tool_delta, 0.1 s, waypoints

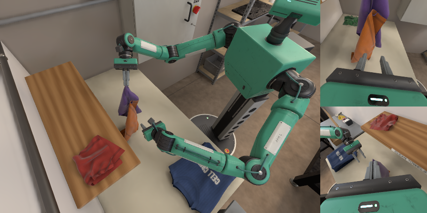R -142 558 537, 4 61 -79, -100 0 -5, 2. L -37 736 408, -46 53 71, 84 0 55, 41. Base. Camera 1776, 4 81 58, 100 -5 0

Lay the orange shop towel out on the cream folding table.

R500500500500500500499 L509502503509500494500 B500500500
